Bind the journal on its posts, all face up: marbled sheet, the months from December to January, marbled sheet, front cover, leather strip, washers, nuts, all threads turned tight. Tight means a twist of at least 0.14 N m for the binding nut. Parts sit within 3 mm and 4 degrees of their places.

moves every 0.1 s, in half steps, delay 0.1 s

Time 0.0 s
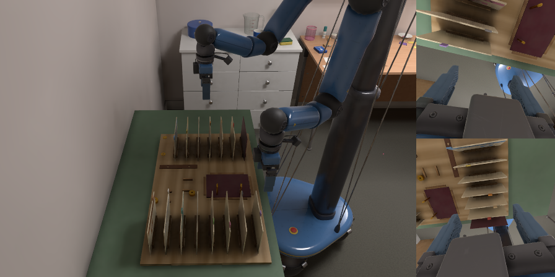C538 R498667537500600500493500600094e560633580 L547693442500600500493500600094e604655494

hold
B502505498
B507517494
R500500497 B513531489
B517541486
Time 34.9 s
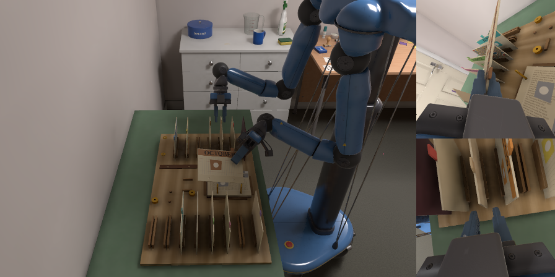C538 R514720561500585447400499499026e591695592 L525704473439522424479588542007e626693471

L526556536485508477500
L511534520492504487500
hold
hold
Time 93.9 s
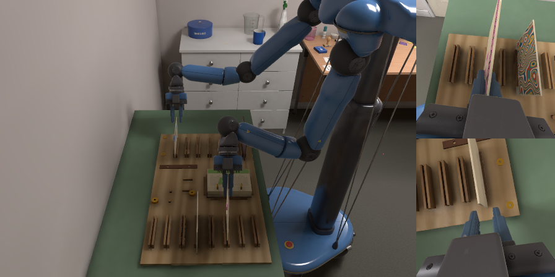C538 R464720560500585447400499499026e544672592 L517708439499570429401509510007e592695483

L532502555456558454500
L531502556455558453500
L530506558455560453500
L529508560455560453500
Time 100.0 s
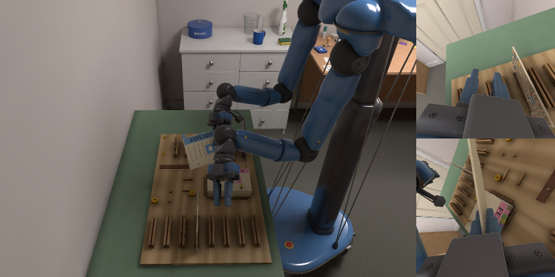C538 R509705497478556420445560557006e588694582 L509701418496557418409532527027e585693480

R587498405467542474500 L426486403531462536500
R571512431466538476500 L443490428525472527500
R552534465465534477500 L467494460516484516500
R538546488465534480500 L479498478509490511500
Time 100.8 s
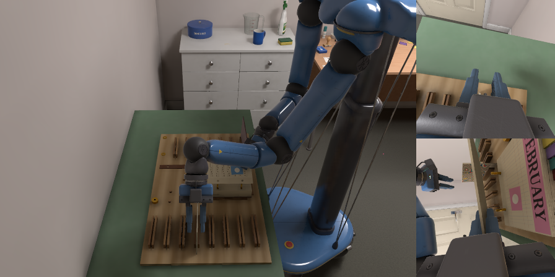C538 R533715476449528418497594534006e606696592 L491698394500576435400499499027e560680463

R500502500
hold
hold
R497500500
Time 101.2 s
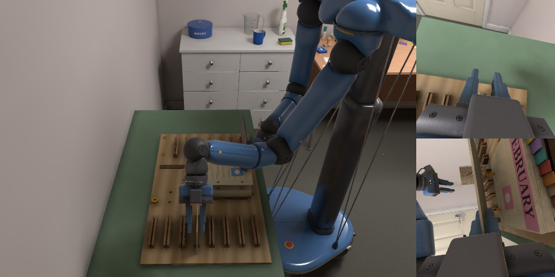C538 R534717477448526419500595531006e606696593 L491698394500576435400499499027e560680463

R497502500500498500500
R497508500
R500512500
R500514500
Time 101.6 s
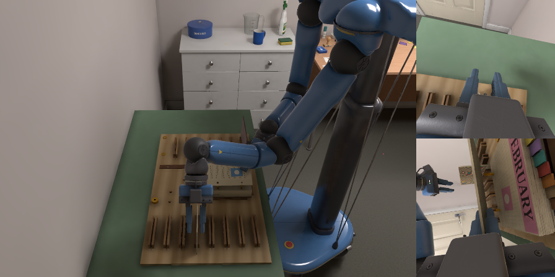C538 R533718477449526418500595531006e606696592 L491698394500576435400499499027e560680463

R500516500
R500520500
R501524498
R500516500
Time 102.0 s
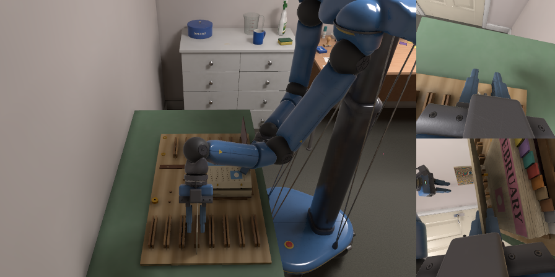C538 R533722477448526418500595531006e606696592 L491698394500576435400499499027e560680463

hold
hold
hold
R500498500500500500510 L499504519
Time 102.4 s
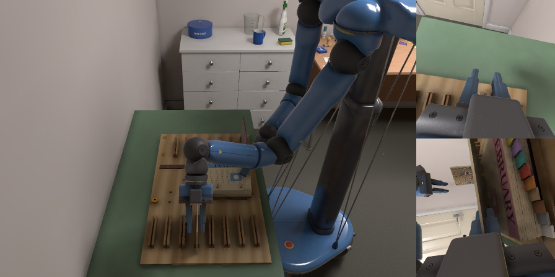C538 R533724477448526418500595531006e606696592 L491698394500576435400499499027e560680463

R500498500500500500509 L499512543
L499522568
L499530585
L500540590
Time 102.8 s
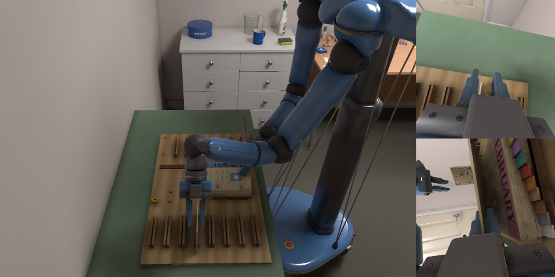C538 R533724477448527419500595531007e606696592 L491701403500576435400499499027e562682467

R504500501 L499546588
R514500505500496500500 L498554582
R525500513500492500500 L499560578
R539500521499488502500 L501560567
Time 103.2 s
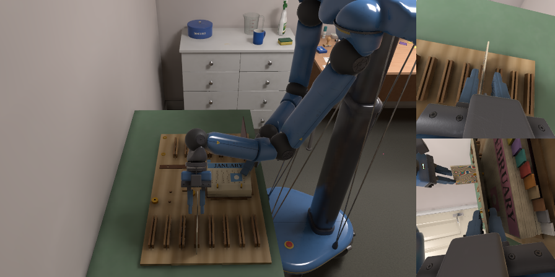C538 R534724477449526418499595531015e606696593 L491711422500576435400499499027e567686476

R550500526499484502500 L501554554503500500491
R545498522500484500500 L501540537
R534498514500488500500 L498524520
R518500506 L500512507
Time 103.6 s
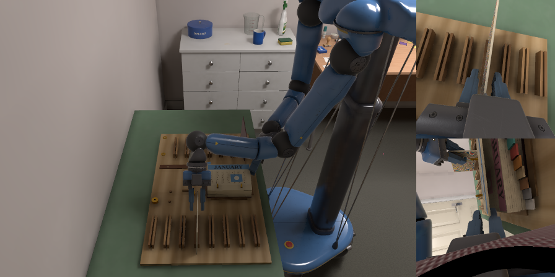C538 R544724483458526413496595530015e611696600 L491722434500577436400499499027e569688480

hold
hold
L500500500500500500483
hold
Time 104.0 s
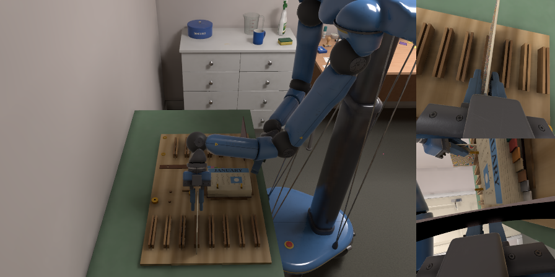C538 R546724483460526412495595530015e612695601 L491724435500577436400499499018e570688480

hold
hold
L500496500
L500480500
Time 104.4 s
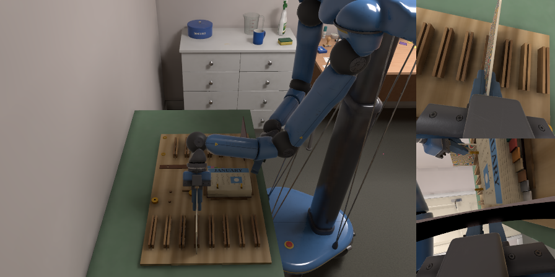C538 R546724483460526412495595530015e612695601 L491724435500577436400499499007e570688480

L500460500
L500436500
L500424500
L500450500
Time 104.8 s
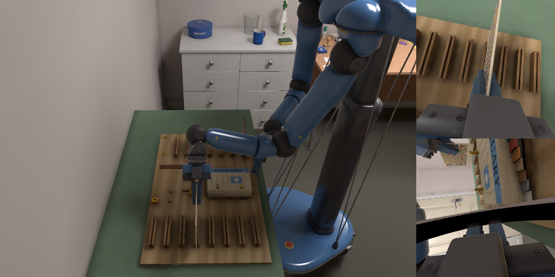C538 R546724483460526412495595530015e612695601 L491713435500577436400499499007e569687480

hold
hold
L500498500
R502496501502500501511 L500498500
R507486507503496502500
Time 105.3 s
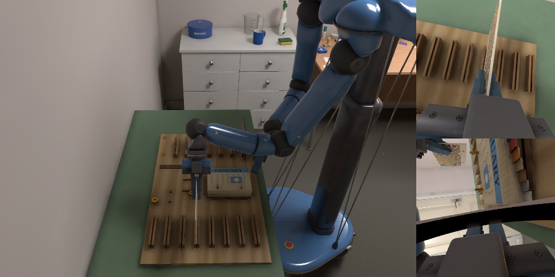C538 R546724483460526412495595530015e612695601 L491710435500577436400499499007e567687480

R517474517508492503500 L503498502498500499500
R533460543519480511500 L513494509492508494500
R545452571531468519500 L528490520484522484500
R539454597535462527500 L549492538472540470500
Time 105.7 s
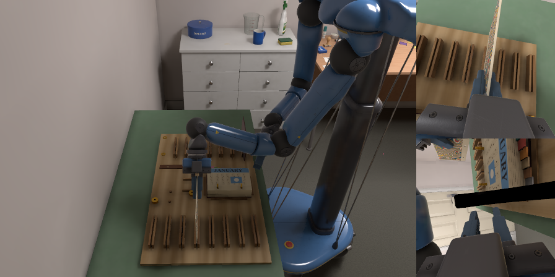C538 R550719488466531411488592537026e615694606 L492709436500575434400501501007e568687481

R528464613537460534500 L567498550460552459500
R512478621535462537500 L574500558455558456500
R500486625534464539500 L575500560455560453500
R497486625534464539500 L573502559455560453500
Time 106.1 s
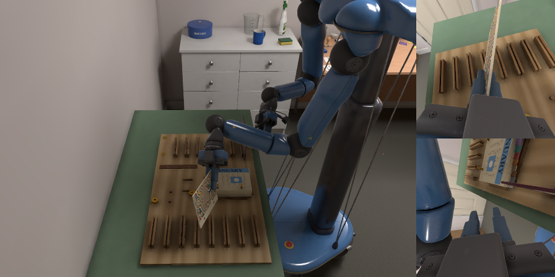C538 R556711512481549415455573552026e630691610 L505708446490556418411533533007e588694486

R497484625534462539500 L570504560455560453500
R498486626535462537500 L572504558455558453500
R496488627535460537500 L570506560453558452500
R478502621534456539500 L559518569456560454500
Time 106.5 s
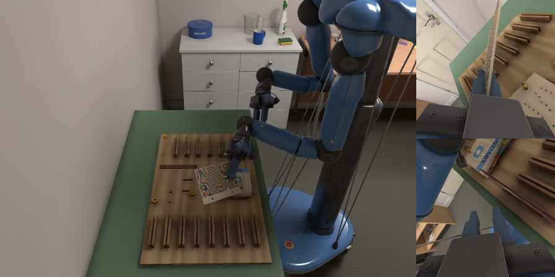C538 R555708540487565425424542549026e639689598 L521709460467534412450573547007e614696481

R455520608533452540500 L547534575461558458500
R434542569528446537500 L531540564472544468500
R424554527523444526500 L518536544484528481500
R443542501517456514500 L505524523494514491500
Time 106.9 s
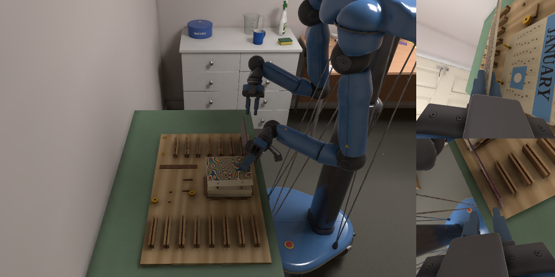C538 R547712562491577437403507523026e627693589 L532714475440523423494594533007e626692467

R470520491510472507500
R491506491503486502500 L502500501500500500500
L503498500
hold
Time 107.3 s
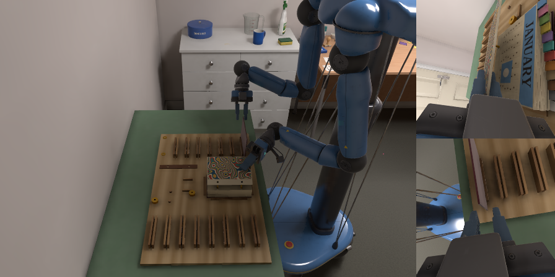C538 R539718561500582442400499499026e615696592 L533717478437523426500595531007e626692465

hold
hold
hold
L500500500
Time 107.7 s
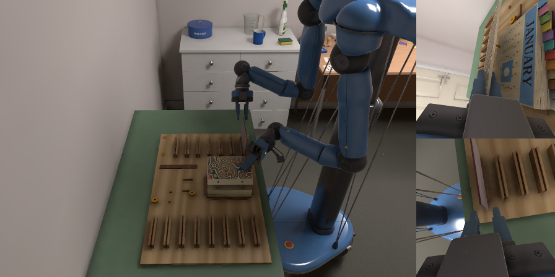C538 R539718561500582442400499499026e615696592 L533717478437523426499595531007e626692465

L500500500
hold
hold
R501504488 L497502500
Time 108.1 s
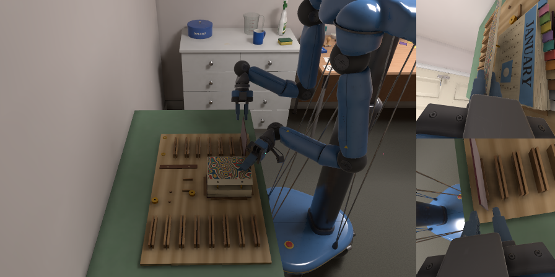C538 R539717561500582442400499499026e615696592 L533717478437523426499595531007e626692465

R500510476 L497504500
R499514460 L497508500
R500518448500500500491 L500512500
R501516457 L500514500
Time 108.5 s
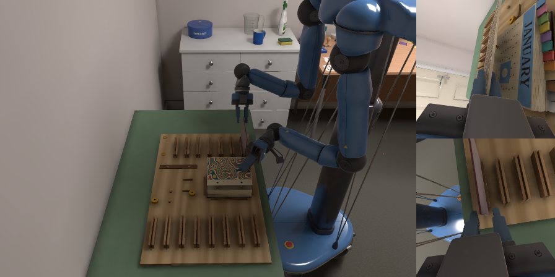C538 R539720556500582442400499499026e615695592 L532718478437523426499595531007e626692466

R501510471500500500474 L500516500
R500504486 L500518500
R501500496 L500518500
L500512500
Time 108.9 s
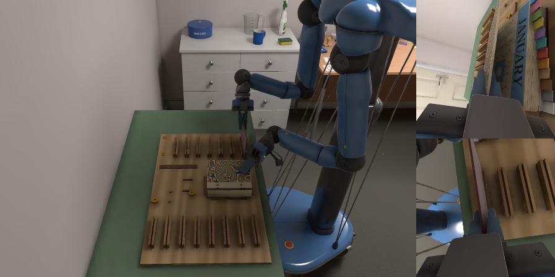C538 R539722549500582443400499499007e615695593 L532722478437523426499595531007e625692466

hold
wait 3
L502500501500500500510
L502500501500500500509
L500500500
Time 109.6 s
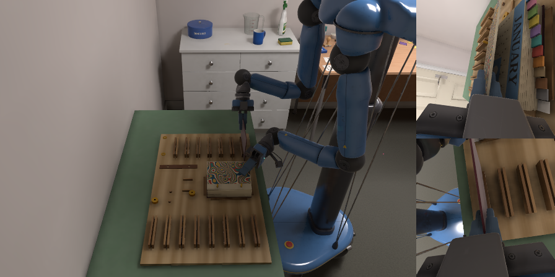C538 R539722549500582443400499499006e615695593 L532724478437523426499595531007e625692467

hold
hold
hold
R500496500 L503500500
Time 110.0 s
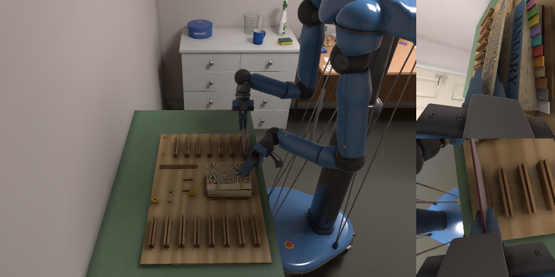C538 R539722549500582443400499499006e615695593 L532724478437523426499595531016e625692467

R500480497 L513500499500498500500
R500460493 L526498501500494500500
R501438488 L542498500500492500500
R499426487500500500500 L552500500500492500500
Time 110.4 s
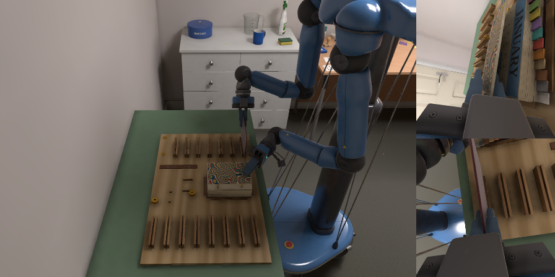C538 R539716548500582443400499499006e614696593 L536724478439523425498595531016e625692465

R501452491 L546500501500494500500
R501484496 L533500499500494500500
R500498500 L517500500
hold
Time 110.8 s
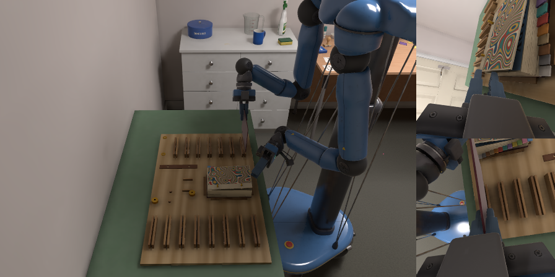C538 R539707546500582443400499499006e609696593 L545724478442523422497595531016e624691461

hold
hold
L501482491503496502511
R500498497500502500500 L503462478508490506500
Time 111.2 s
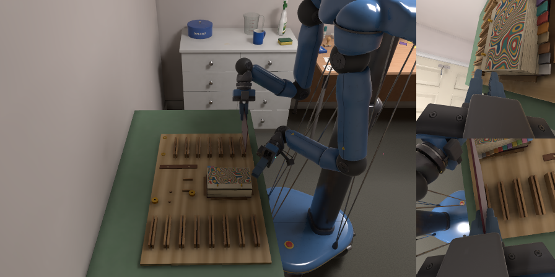C538 R539708546500582443400499499006e609696593 L545723478443523422497595531016e624691460

R499494484495508497500 L500440451517476517500
R500492468489518492500 L493426427526464526500
R498494447479530485500 L477440415530458531500
R497498429472540480500 L462462412533458533500
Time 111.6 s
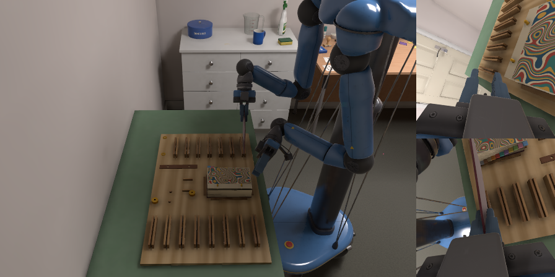C538 R539706541498578438400504509006e610696593 L544710465456529415476587543027e630690462

R496498419469546475500 L452474409533456536500
R494494412466550468500 L441480407534454539500
R493492407462552463500 L432484403534450542500
R491494403459556461500 L427482399536446543500
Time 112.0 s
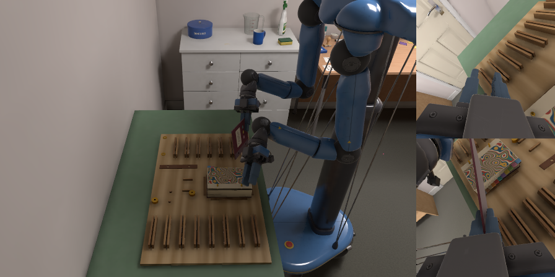C538 R538706523488563424413530539006e615696595 L533705445476543413439563547027e627694479

R491494403459556458500 L424480397538444544500
R490492404456554459500 L424482397538446544500
R488490406455552460500 L425482402534448542500
R489490411456548462500 L429482410532452538500
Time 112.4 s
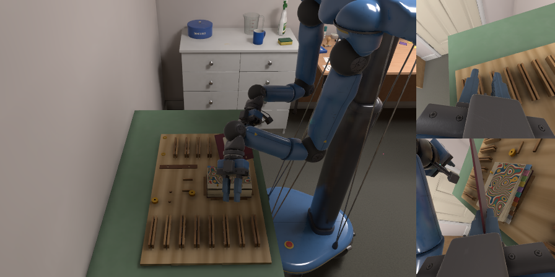C538 R535705501470544415449568553006e615695599 L517701422495561421407527527027e597695483

R490496421458544463500 L438484422529458535500
R493514441466536471500 L458488445520470524500
R496532458475528480500 L476492471512484514500
R499542467478524482500 L484494484509490509500
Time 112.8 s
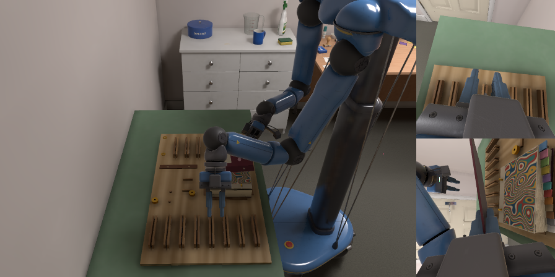C538 R533706486453530417483589542006e610696598 L505698407501574433400503503027e574689472

R501542471482522484500 L489496487505492506500
R501540478488518489500
R500532486493510493500
R500516493496504495500
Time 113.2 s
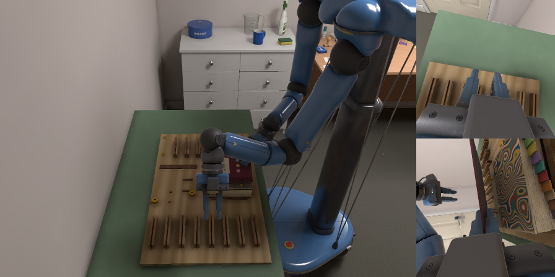C538 R533715480444525421498595532006e608696595 L503698405501577436400499498027e570687470

hold
hold
L500498500
hold
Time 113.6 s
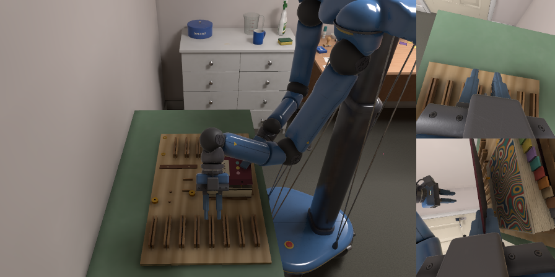C538 R533717480444526421500595531006e607696594 L503698405500576436400499498027e570687470

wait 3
R500500500
R498504499
R498508499
R498512499
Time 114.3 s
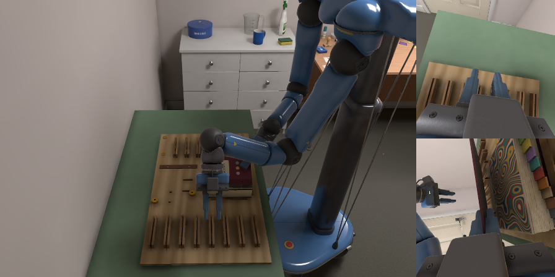C538 R533717479444526421500595531006e607696594 L503698405501577436400499498027e570687470

R500514500
R500516500
R502518501
R500520500
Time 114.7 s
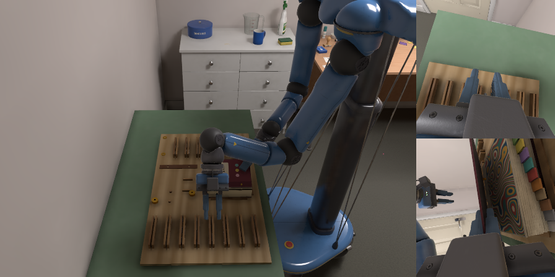C538 R533720479444525421500595531006e607696594 L503698405500576436400499498027e570687470

R501512498
L501500498
hold
hold
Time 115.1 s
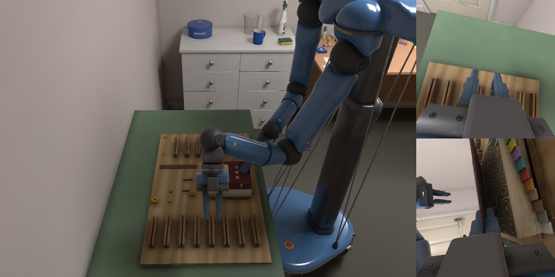C538 R533723479444525421500595531006e607696594 L503698405501577436400499498027e570687470

R500500500500500500510
R500500500500500500509
hold
hold
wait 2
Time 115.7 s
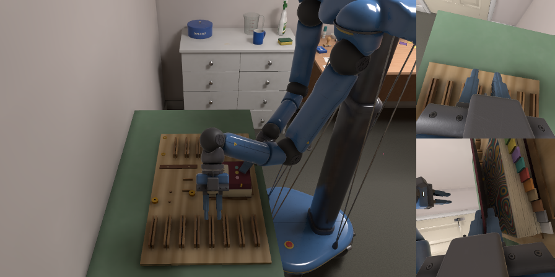C538 R533723479444525421500595531015e607696594 L504698405501577436400499498027e570687470

R503500500
R513500506500496500500
R527500514500492500500
R541498522500488500500
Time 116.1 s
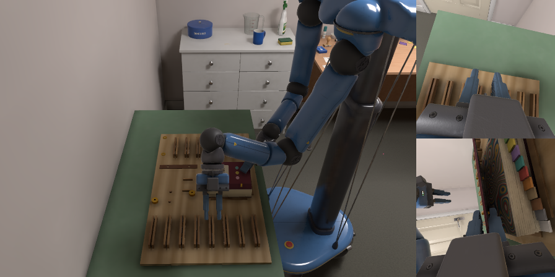C538 R534723480445526421499595531015e607696594 L503698405501577436400499498027e570687470

R550498523500484500500
R544498521499486502500
R533498516499490502500
R520500507500494500500
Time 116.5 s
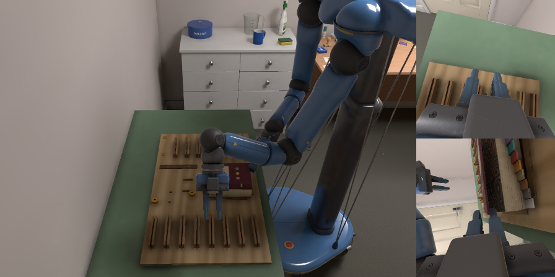C538 R543723485453525416496595531015e612695602 L504698405501576436400499498027e570687470

hold
hold
hold
R494490513506500499500 L493506517504508498510
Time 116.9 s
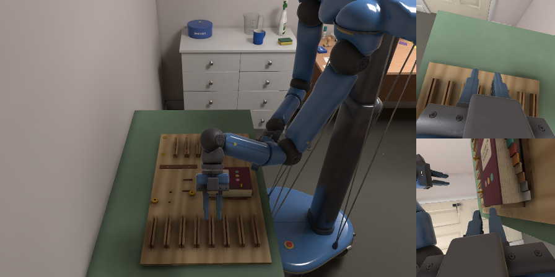C538 R546723486455525414495595530015e613695604 L503698405501577436400499498027e570687470

R486480530515500496500 L485512538506516495500
R466480559529498491500 L471522568510528490500
R446484587538498488500 L460532594516540484500
R438490605541500490500 L454540610518548481500
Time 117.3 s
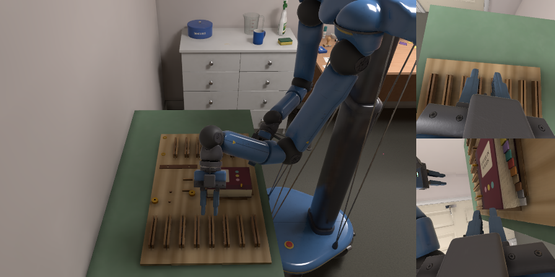C538 R542720493456537418498591542015e615695605 L500701413496580440401504511027e571688472

R431498615542502493500 L454542617519552479500
R427504617536504494500 L454542620519552479500
R427506617534506497500 L453540621520552482500
R428506618533506499500 L454540620521552481500
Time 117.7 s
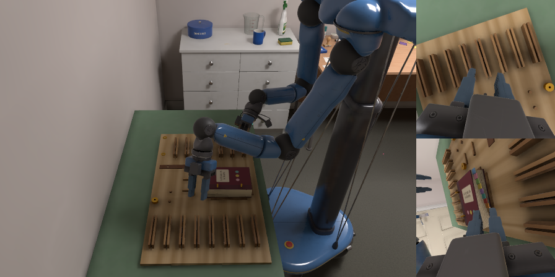C538 R527719517459562433504575566015e617695600 L490710439489588454414514548037e570688478

R428504618532504496500 L456540621521552481500
R430502619533504494500 L458540622521552481500
R430502619535504495500 L460538621520552482500
R430502619535502495500 L460538621522554483500
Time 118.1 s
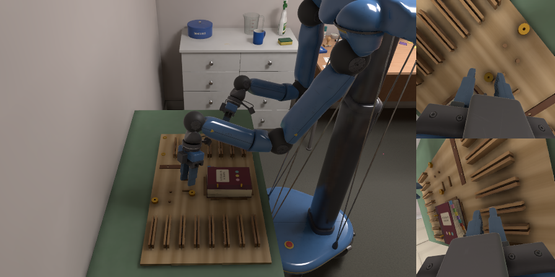C538 R512719543460577450507557582015e610696593 L480719466488596473442515580037e564685483

R430500622533502494540 L462538623522554483500
R430498622533504494540 L465534618520550482500
R432498623533504494540 L468530607519546484500
R432496623533502494540 L478522580515534489500
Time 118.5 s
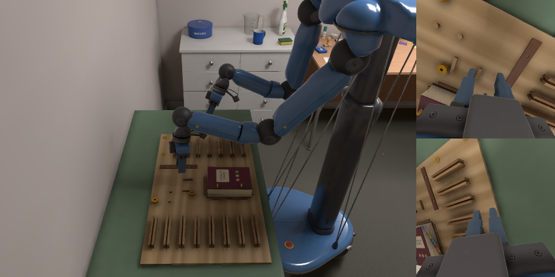C538 R497719569462588471510535593015e594695591 L472727493495600492480507598037e554679490

R434494620532502493540 L488512548509520494500
R437492617532502493533 L494504523506510499500
R442492609529502494500
R458494580522500496500
